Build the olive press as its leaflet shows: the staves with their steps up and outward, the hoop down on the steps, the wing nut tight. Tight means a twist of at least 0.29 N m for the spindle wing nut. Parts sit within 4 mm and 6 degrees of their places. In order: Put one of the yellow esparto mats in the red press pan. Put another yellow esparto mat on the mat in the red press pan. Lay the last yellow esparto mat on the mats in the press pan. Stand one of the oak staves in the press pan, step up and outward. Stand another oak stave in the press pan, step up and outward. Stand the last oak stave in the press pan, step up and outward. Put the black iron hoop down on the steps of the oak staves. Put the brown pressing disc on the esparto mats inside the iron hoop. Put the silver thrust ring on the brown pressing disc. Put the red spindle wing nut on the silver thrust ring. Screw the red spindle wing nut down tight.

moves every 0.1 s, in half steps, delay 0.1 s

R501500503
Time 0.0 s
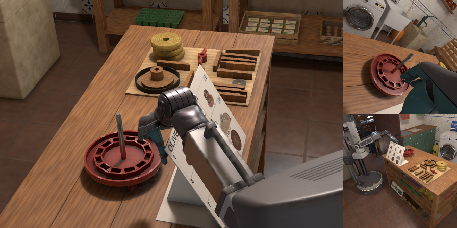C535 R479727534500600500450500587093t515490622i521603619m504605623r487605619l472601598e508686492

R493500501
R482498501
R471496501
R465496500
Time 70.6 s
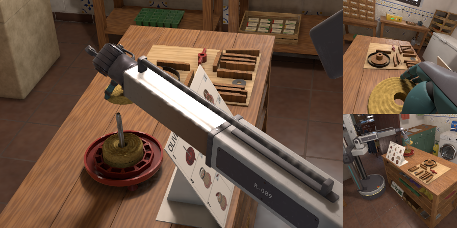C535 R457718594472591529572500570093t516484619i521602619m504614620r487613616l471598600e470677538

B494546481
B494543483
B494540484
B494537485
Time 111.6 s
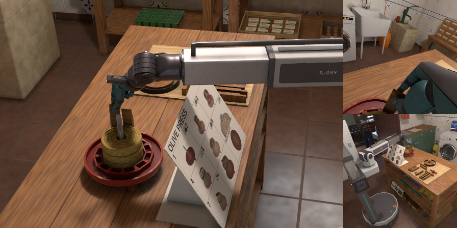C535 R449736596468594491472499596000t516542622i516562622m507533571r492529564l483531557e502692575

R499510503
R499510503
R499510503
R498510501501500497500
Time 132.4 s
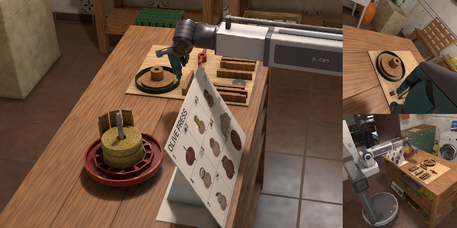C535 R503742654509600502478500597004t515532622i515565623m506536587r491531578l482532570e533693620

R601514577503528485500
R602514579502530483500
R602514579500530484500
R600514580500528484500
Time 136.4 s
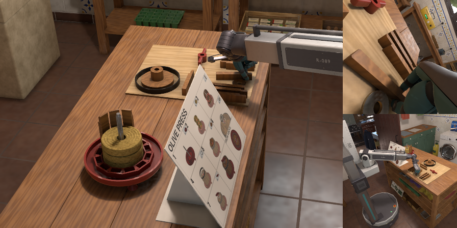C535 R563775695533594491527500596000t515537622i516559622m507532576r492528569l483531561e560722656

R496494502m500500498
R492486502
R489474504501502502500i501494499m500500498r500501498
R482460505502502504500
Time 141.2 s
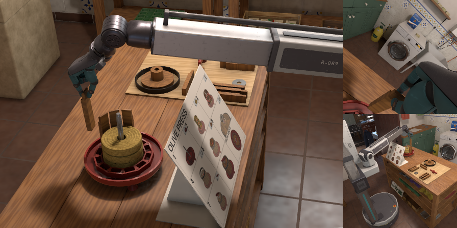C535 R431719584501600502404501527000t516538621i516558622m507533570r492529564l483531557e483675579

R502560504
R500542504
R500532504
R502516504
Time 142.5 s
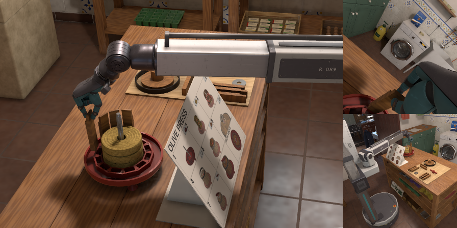C535 R432733584501600502403501526000t516538621i516558622m507533570r492529564l483531557e484685580

hold
R501500502501500502500
R505502502
R510502501501498502500
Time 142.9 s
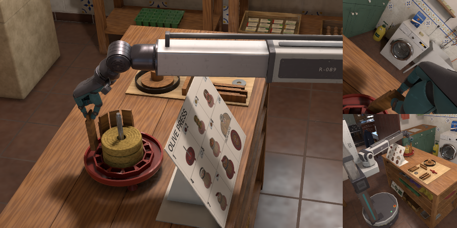C535 R432733584500600502403500526000t516538621i516558622m507533570r492529564l483531557e485685580

R511502503500498504500
R511504503
R511504503499500503500
R509504504501500502500
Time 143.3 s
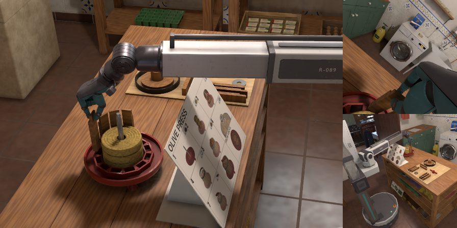C535 R434734584498600502403497525000t516538621i516558622m507533570r492529564l483531557e488687580

R509504504502500504500
R508506502
R507508501
R503508501
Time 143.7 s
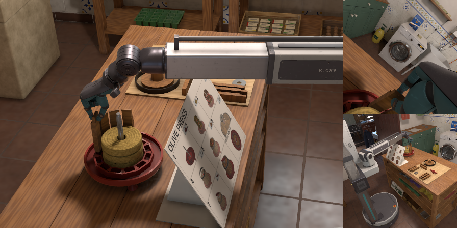C535 R436735584496600503403496525000t516538621i516558622m507533570r492529564l483531557e491688579

R501510502
R501510502
R501510502
R500510500
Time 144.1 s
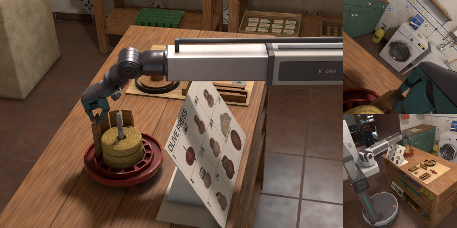C535 R436737584496600503403496525000t516538621i516558622m507533570r492529564l483531557e491690579

R500510500
R500510500
R500510500502500499500
R498508501
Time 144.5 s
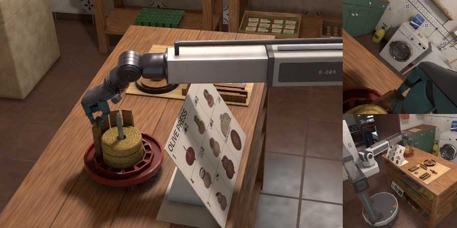C535 R436740584497600504403496525000t516538621i516558622m507533570r492529564l483531557e491692579

R499508503
R501506502
hold
hold
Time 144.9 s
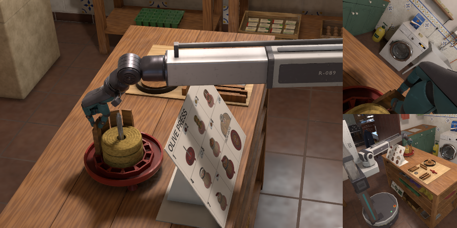C535 R436741584497600504403496525000t516538622i516558622m507533570r492529564l483531557e490693579

hold
R499502503t500504499i501496499r500500499
Rt500499500i500501500r500500499l500500499
Rr499500500l499500500
Rr499500500l500500501
Rt500499500i500501500r500500501l501500501
Rr501500500l501500500
Rt500495500i499505501
Rt500496500i499504501r500500499
Rm500500504r499500503l500500502
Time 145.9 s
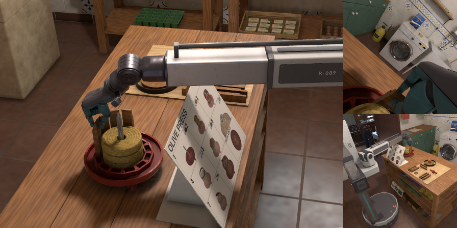C535 R436741584497600504403496525000t516534622i516563622m507533570r493529565l483531557e490694579

Rm500500507l500500508
Rm500502511r499502509l500500506
Rt499499500m500502509l500501508
Rm500502505r500501505
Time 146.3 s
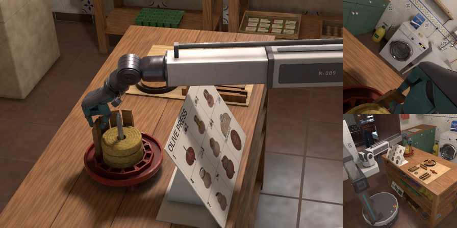C535 R436741584497600504403496525002t516532622i515564622m507533579r492529571l482531563e490693579

Rm500502506r500501503l500502504
Rr500501503l500501502
R501490502r500501503l500501502
R501474502
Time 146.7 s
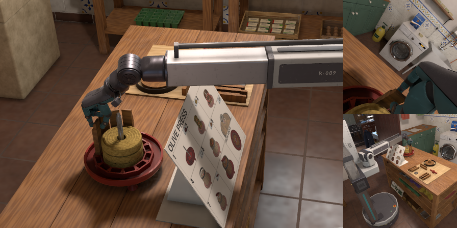C535 R436741584497600504403496525004t515531622i515564623m507536586r491531577l482533567e490693579

R500454504l500500503
R502434508
R521440530498500501500
R550466566494500501500
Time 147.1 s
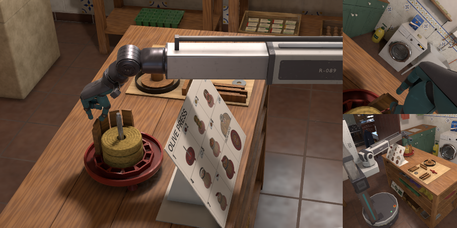C535 R436730585496600504403496525004t515531622i515564623m507536586r492531578l482533570e492683581

R570498596489500501500
R578518606486500503500
R578528606483500502500
R577530604483500502500
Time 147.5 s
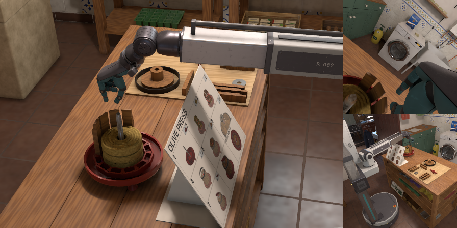C535 R451731604495600496403496525004t515531622i515564623m507536586r492531579l482533570e508686602

R575532605483500502500
R576532607483500502500
R578532606482500501500
R577534604482500501500
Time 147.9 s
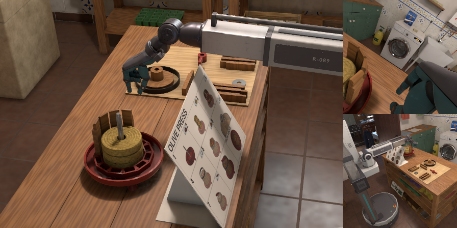C535 R467737625492598483403497525004t515531622i515564623m507536586r492531579l482533570e524692625

R575532605483500502500
R577532604483500502500
R577534604483500502500
R576534602483500502500
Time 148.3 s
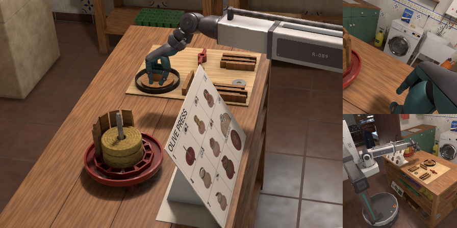C535 R484744647490595470403498526004t515531622i515564623m507536586r492531579l482533570e539699648

R574534603483500502500
R575532605483500502500
R576534602483500502500
R574536599485500501500
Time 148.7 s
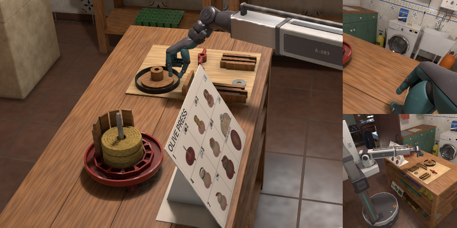C535 R500751668488590459403499526004t515531622i515564623m507536586r492531579l482533570e554708671

R566542587488500500500
R553546572493500499500
R536546549
R517540527
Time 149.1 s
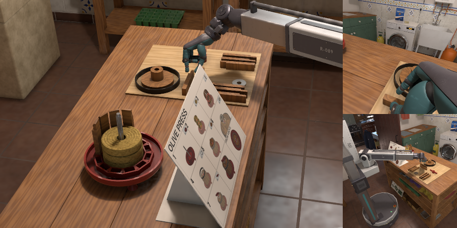C535 R513760685487586451403500526004t515531622i515564623m507536586r492531579l482533570e563717687

R506528511
hold
hold
hold
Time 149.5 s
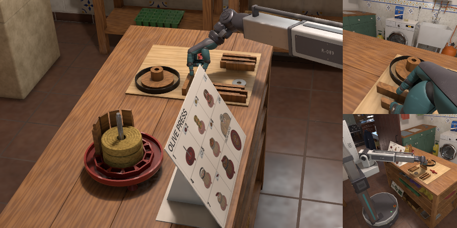C535 R515765688487587452403500526004t515531622i515564623m507536586r492531579l482533570e564720688

hold
hold
R496500497
hold
hold
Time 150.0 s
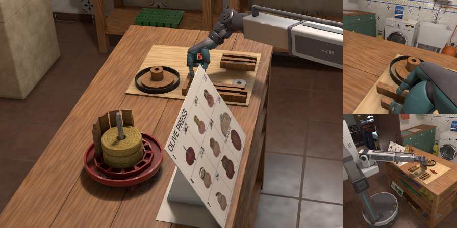C535 R514765687487587452403500526004t515531622i515564623m507536586r492531579l482533570e564720688

hold
R500514491
R500526484
R498532480
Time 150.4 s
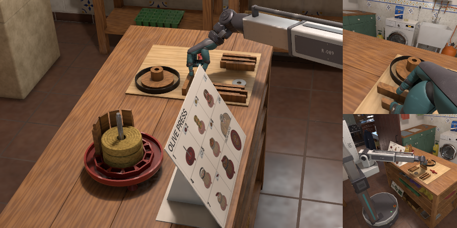C535 R515767686487587452403500526004t515531622i515564623m507536586r492531579l482533570e564722686

R495532482t500501500i500498500
R494528485t500504500i501495499
R496524489
R498516492t500504500
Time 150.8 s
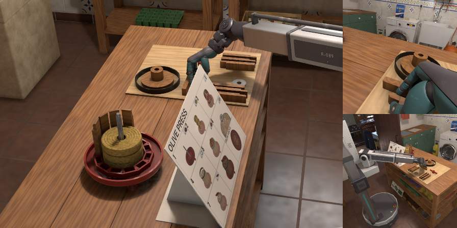C535 R514773683487587452403500526000t515533622i516561622m507536586r492531579l482533570e563727683

Rt500503500i500501500
Ri500499500
Rt500502499i499504501r500500499
Rt501506498i500499500m500499496r500499496l501499497
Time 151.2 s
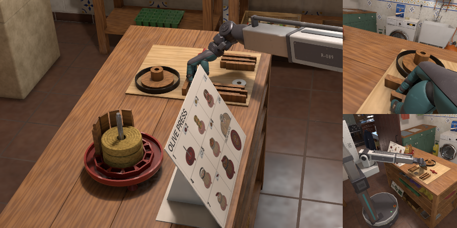C535 R514774682487587452403500526000t515536622i516560622m507536586r492531579l482533570e563727683

Rt501508497i501497499m500498496
Rt501508498i501494499m500498496r500499496l502499496
Rm500498496r500499496l502499496
Rt500506499m500498496r500499496
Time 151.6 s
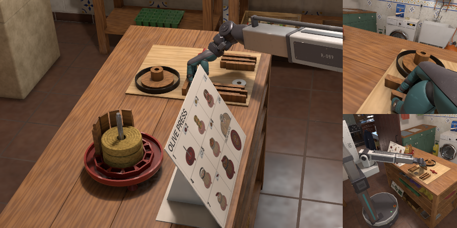C535 R514774682487587452403500526000t516540621i516561622m507534583r492530575l483531566e563727683

Rt500503499i500497499m500498496r500499496l501499496
R500500500t500504499m500499496r500499496l500500498
R499494503t500503499i500499500
R501486506r500500498l500501501
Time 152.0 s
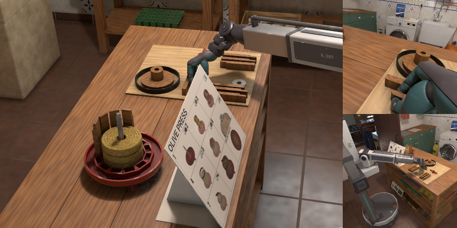C535 R514774682487587452403500526000t516539621i516561622m506533579r492529570l483530562e563727683

R502472512502500499500t500505499i501497499m500500499
R502458517506500499500r500501499
R505440522519500494500
R505424527534500491500
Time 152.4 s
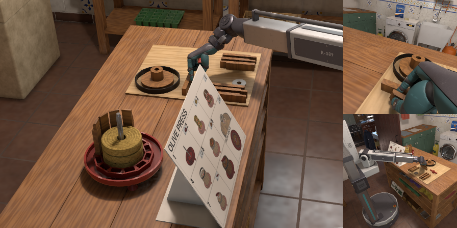C535 R515765686489590458403500526000t516540622i516561622m506534578r492530570l483531562e564718684

R506414528542500489500
R506414528546500489500
R505418527543500488500t500506498i500496499
R504428525537500489500i500495499m500500499r500500498
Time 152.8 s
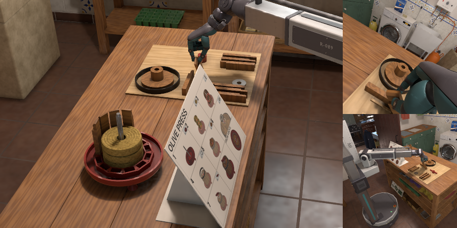C535 R517747693497599488403500526000t515540622i516561622m506534578r492530570l483531562e563698677

R502446520526500493500t500507497i500494499m500500498r500500497l501500500
R500464513514500497500t501508497m500499497r500500496l501500499
R499482507t501506498i501495499m500499496l501500498
Rt501504499i501496499m500499498l501500500
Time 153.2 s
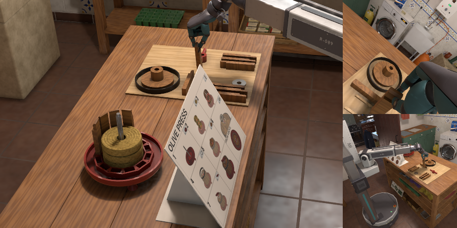C535 R518739697500600500404500526000t515540621i516561622m506533576r492530568l483531561e562690674

Rm500500501r499500500l500500502
Rl500500503
Ri500497499r499500501
hold
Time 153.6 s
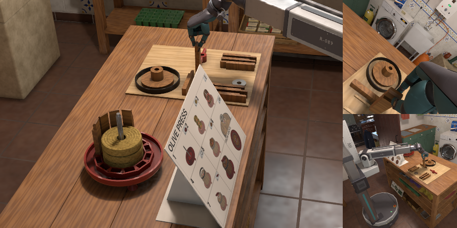C535 R518739697500600500403500526000t516540622i516562622m506533576r492530570l483531562e562691674

R495498491
R491494475
R482488455
R474484432500502500500
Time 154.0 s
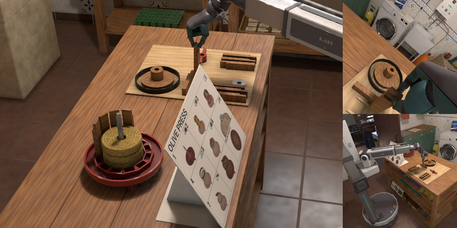C535 R516738692500600500404500526000t516540622i516562622m506533576r491530570l483531562e561690670

R467480411499506498500
R461476396499510498500
R457472384498514501500t500506497i500495499
R456472381498514501500t501507497i501494499r500500497l501500500
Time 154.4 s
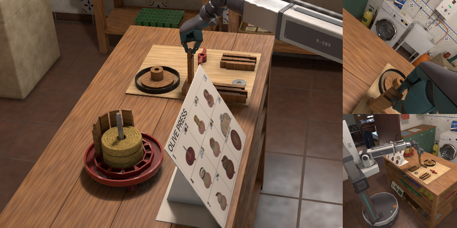C535 R508733670500600500406500533000t516540622i516562622m506533576r491530570l483531562e555685649

R457472382498514501500t500508497i501493499m500500498r500500496l501500499
R456474382498514501500i501491498m500499497l501500498
R456474382498514501500t501509497m500499496r500500496l501500497
R456474382498514501500i501491498m501499496r500500496
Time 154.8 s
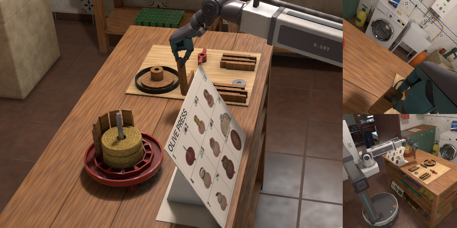C535 R500727645499600499410500543000t515540622i516561622m506533574r492530567l483531559e549681625

R456474382497514499500t501510496r500500496l501500498
R457474384497514499500m500500497
R457472384498514501500
R456474382498514501500
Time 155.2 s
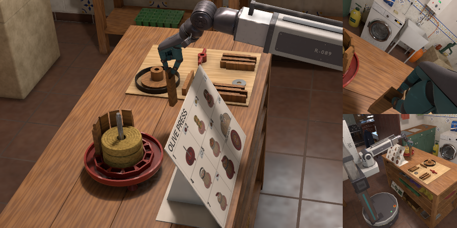C535 R491721619499600499415500553000t515541622i516561622m507533570r492529565l483531557e541676603

R456474382498514501500
R457474384498514501500
R457474384498514501500
R456474382497514499500
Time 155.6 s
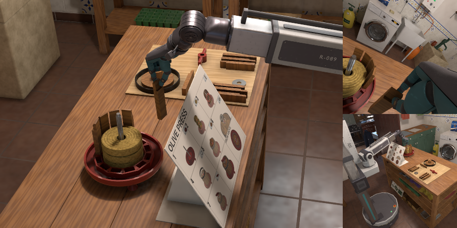C535 R482716594498600499421499562000t515541622i516561622m507533570r492529565l483531557e531671580

R457482384497514499500
R457496384498512501500
R464524401498508501500
R473556430498506501500
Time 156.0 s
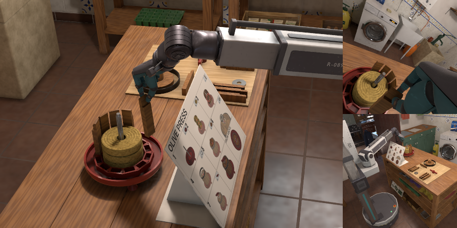C535 R473715570498600498427500569000t515541622i516561622m507533570r492529565l483531557e522671558

R483570461
R493562483
R498546496
R501536502
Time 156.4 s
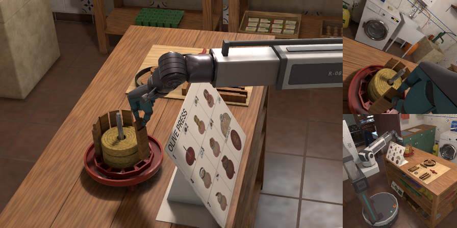C535 R471728564497600498428500570000t515541622i516561622m507533570r492529565l483531557e520682553

R499522503t501509497i501494499r500500498
R499510503t501505498i501496499m500500502r500500499l501500502
Rt501504498i501497499m500500504r499500501l501500504
Rm500500505r499500503l500500505
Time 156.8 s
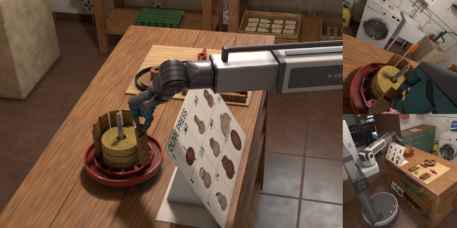C535 R471731564497600497428500570000t515540622i516561622m507533572r492529565l483531558e520684553

Rm500501505r499500503
Ri500497499m500501504l501501504
hold
R501500506
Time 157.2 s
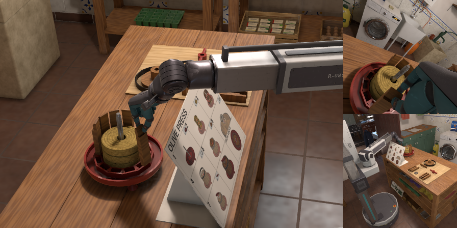C535 R471731564497600497428500570000t516540621i516561622m507533577r492529570l483531562e520684553

hold
Rm500500501r500501500
hold
hold
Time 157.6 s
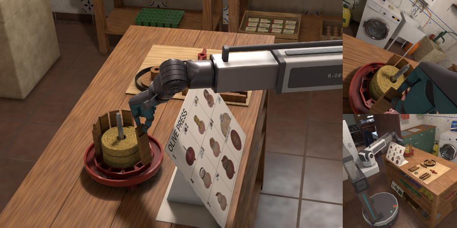C535 R471731564497600497428500570000t516540621i516561622m507533577r492530571l483531562e520684554

R497500504
R494502506502500499500
R492504507503500501500
R489504506
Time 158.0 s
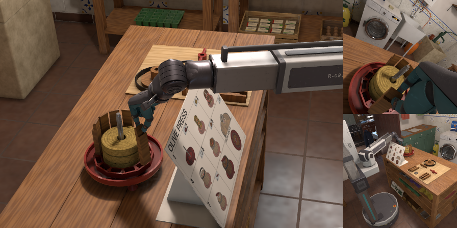C535 R471732565497600499428499570000t516540621i516561622m507533577r492530571l483531563e519685554

R489504506501500502500
R490504507
R492504507501500502500
R492506507
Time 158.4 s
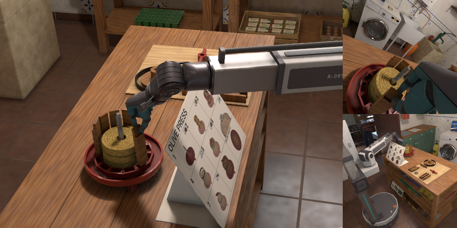C535 R469733566496600499428498570000t516540621i516561622m507533577r492530571l483531563e518686554

R494508506501502502500
R496508505
R499510503
R499510503
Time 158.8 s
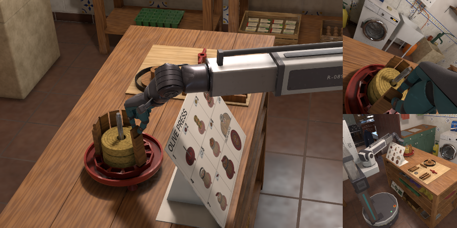C535 R468735566496600500429497570000t516540621i516561622m507533577r492530571l483531563e517688554

R500510504
R500508504498500501500
R503508505496500502500
R503510505496500502500
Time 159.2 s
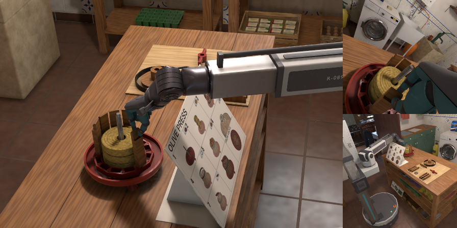C535 R468737567495600499429497570000t516540621i516561622m507533577r492530571l483531563e518689555

R503510505497500504500
R503510505497500504500
R503510505
R503510505496500502500
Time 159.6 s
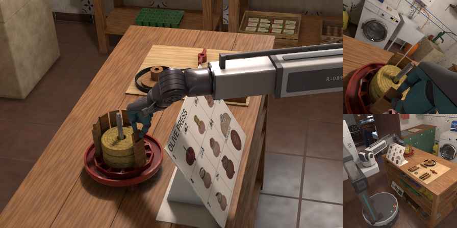C535 R469739567493600497429497570000t516540621i516561622m507533577r492530571l483531563e519692556

hold
R500502504
hold
hold
hold
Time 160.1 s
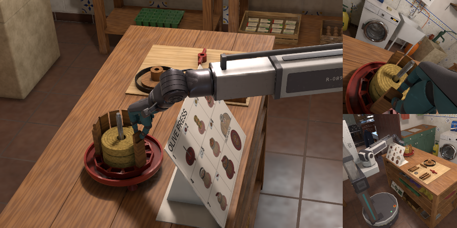C535 R469740567492600496429497570000t515540622i516562622m507534577r492530571l483531563e520692557

Rt500503500i500499500l500500501
Rt500501500i500501500r500500501l500500501
Rt500499500r500500501l501500500
Rr500500499l501500500
Rt500499499i500501500r500500499
Rt500498499
Rt500496500i499503501
Rt500495500m500500502r500500501l500500502
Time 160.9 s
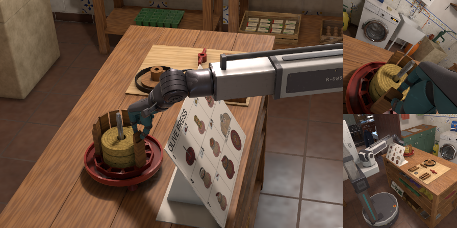C535 R469740567492600496429497570000t515537621i516564622m507533578r492530571l483531563e520692557

Rt500495501i500501500m500501505r500501503l500500504
Ri500499500m500501505l500500504
Ri500499500m500501504r499501503l500500504
Rt500499500m500502504r499500502
